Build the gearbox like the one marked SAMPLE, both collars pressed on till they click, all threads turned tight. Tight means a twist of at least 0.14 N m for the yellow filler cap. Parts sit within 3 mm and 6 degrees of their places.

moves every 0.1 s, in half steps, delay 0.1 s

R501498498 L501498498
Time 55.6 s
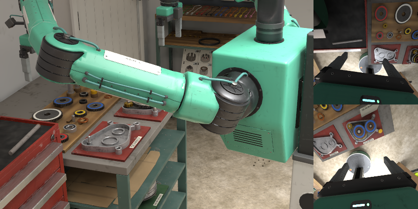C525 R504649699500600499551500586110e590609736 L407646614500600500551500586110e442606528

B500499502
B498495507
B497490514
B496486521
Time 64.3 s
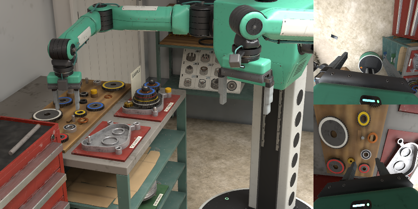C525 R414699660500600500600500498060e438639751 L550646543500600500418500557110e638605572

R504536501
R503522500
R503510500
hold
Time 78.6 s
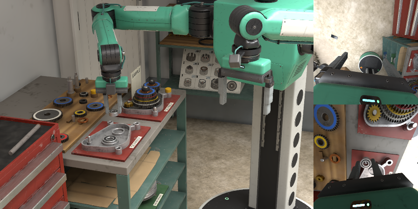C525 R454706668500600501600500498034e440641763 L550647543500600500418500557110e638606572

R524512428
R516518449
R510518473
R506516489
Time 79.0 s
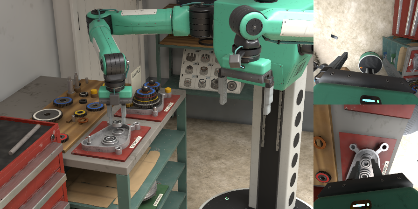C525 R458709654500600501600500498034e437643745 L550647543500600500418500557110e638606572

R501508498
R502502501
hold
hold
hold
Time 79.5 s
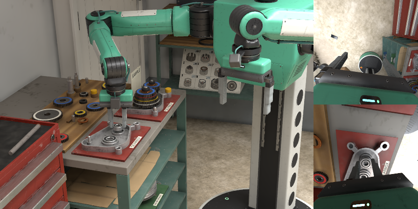C525 R458712653500600500600500498034e437644744 L550646543500600500418500557110e638606572

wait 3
R500500503
R500504503
R502506501
R502506501
R502504501
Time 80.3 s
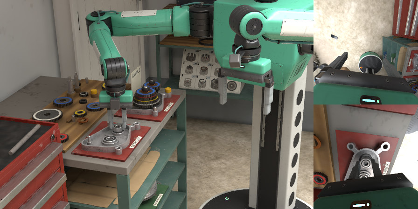C525 R458712653500600500600500498034e437644744 L550646543500600500418500557110e638606572

R502504501
R502504501
R502506501
R502506501
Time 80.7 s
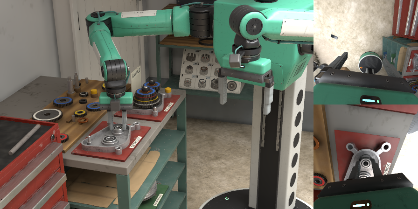C525 R458714653500600500600500498034e437645744 L550646543500600500418500557110e638606572

R502504501
hold
R502500501
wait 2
R502500501499500502510
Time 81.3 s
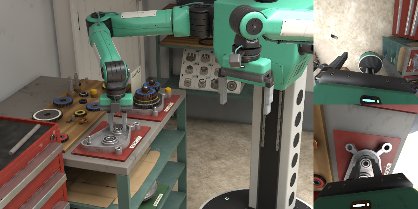C525 R458715653500600500600500498034e437645744 L550646543500600500418500557110e638606572

R502500501499500502507
R502500501500500500500
hold
R502492501
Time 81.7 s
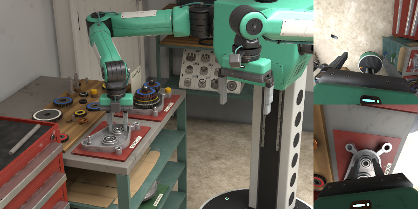C525 R458715653500600500600500498041e437645744 L550646543500600500418500557110e638606572

R500478503
R490462520
R472452547
R460456570
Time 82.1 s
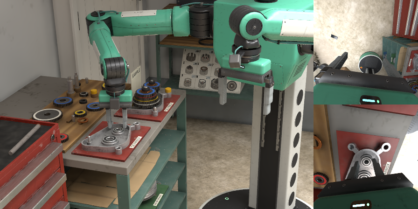C525 R457711655500600500600500498041e437644746 L550647543500600500418500557110e638606572

R452466581
R447474585500500500495
R445476586
R448476586
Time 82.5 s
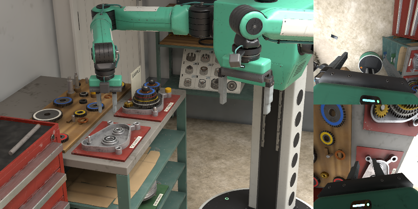C525 R446703671500600499600500498037e441642766 L550646544500600500418500557110e638606572

R448476586502500501500
R447476585
R447476585
R448476586
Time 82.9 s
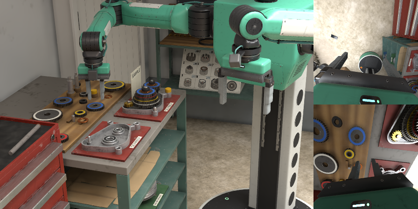C525 R434699690500600499600500499036e448641784 L550646544500600500418500557110e638606572

R448476586
R448476586503500500500
R448476586e530504540
R448476583e528508536 Le496504499
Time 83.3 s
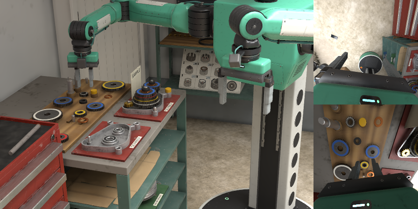C525 R423694707500600499600500499036e456640797 L550646544500600500418500557110e638606572

R448476583e527508530
R449476584
R453482580
R460490567
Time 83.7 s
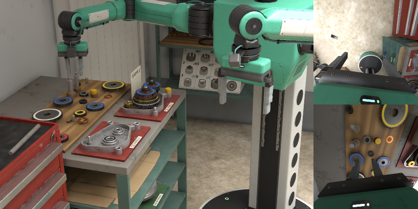C525 R411690725500600500600500499036e463642805 L550646544500600500418500557110e637606571

R470502550
R483512532
R495514514
R500508503
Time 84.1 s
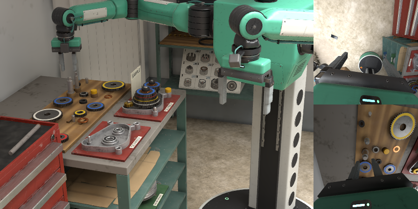C525 R402690739500600500600500499036e466642808 L550646544500600500418500557110e638606571

hold
hold
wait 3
R504496498
hold
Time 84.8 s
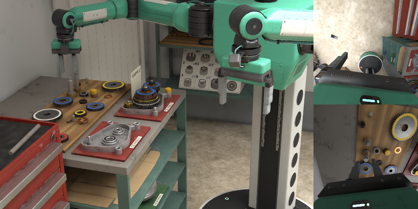C525 R402691739500600500600500499036e466641808 L550646544500600500418500557110e637606571

hold
hold
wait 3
R503512500
R503526500
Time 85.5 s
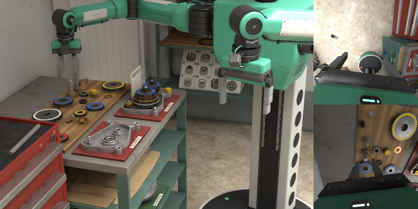C525 R402691739500600500600500499036e466641808 L550646544500600500418500557110e637606571

R503540500
R504550501e498504496
R502548501e496504495
R502538501e496500495
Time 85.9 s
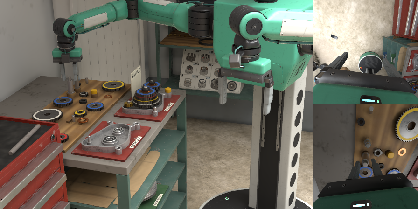C525 R402700739500600500600500499036e466641808 L550647544500600500418500557110e637606572

R503522500e496498495
R504510501e498502496
R503502500
hold
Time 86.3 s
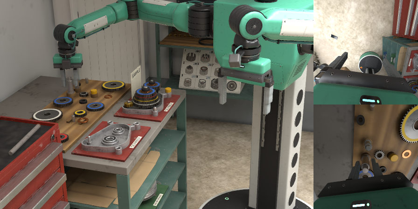C525 R402706739500600500600500499036e466642808 L550646544500600500418500557110e638606571

hold
hold
R504498501500500500464
hold
hold
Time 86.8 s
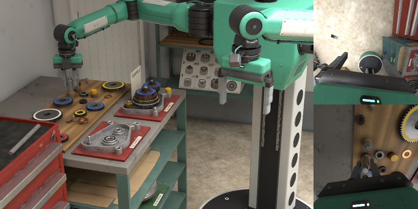C525 R402706739500600500600500499023e466642808 L550646544500600500418500557110e638606571

hold
R502490501
R502478501
R507462490
R516452472
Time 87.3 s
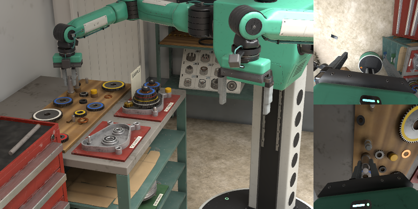C525 R402705739500600500600500498023e466642808 L550646544500600500418500557110e638606571

R530456447
R540472423
R545488409
R546494405
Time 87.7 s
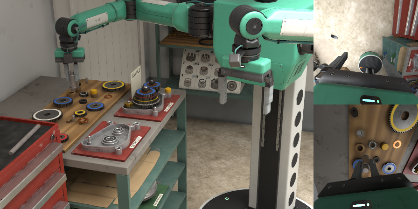C525 R408697728500600500600500499023e463641805 L550646544500600500418500557110e638606571

R549496404
R549494404
R549494404
R549496404
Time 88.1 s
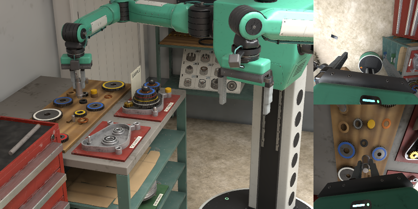C525 R418697707500600500600500499023e454641794 L550646544500600500418500557110e638606571

R551496406
R548496406497500500500e462492424 Le496502499
R548496406e465488416
R548494406
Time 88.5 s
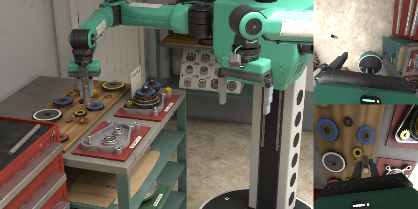C525 R428697686500600500600500498023e445640778 L550646543500600500418500557110e638606571

R551496406
R549494404
R549494404
R551496406
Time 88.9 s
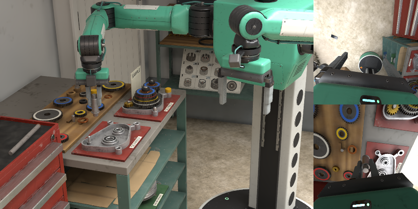C525 R438696665500600500600500498023e439639759 L550646543500600500418500557110e638606571

R549498407e491494398 Le497502500
R546498412e496492402
R539504424
R530514447
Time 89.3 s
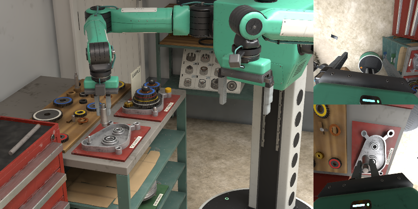C525 R449697644500600500600500498023e437638737 L550647543500600500418500557110e638606571

R518518469
R508514489
R503508500
hold
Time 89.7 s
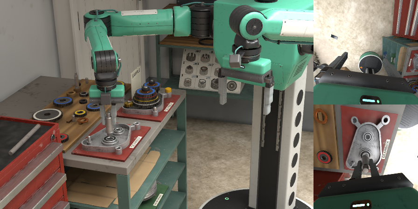C525 R453701636500600500600500498023e437639729 L550647543500600500418500557110e638606572

hold
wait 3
R500496503
hold
hold
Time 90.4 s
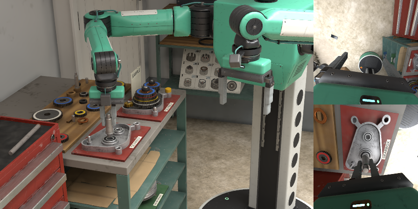C525 R453701636500600500600500498023e437640729 L550646543500600500418500557110e638606572

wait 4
R503500502
R503504502
R502504501
R502504501
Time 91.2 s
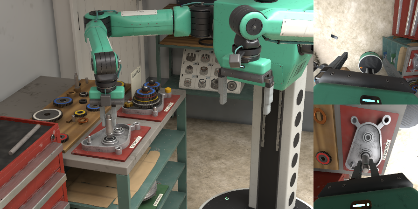C525 R453702636500600500600500498023e437640729 L550646543500600500418500557110e638606572

R502506501
R502506501
R502508501
R502512501
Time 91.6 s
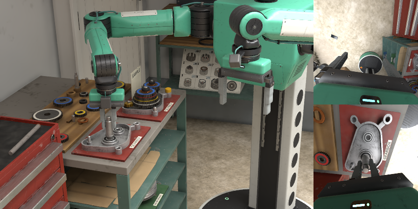C525 R453704636500600500600500498023e437641729 L550646543500600500418500557110e638606572

R503510502
R502506501
R502502501
hold
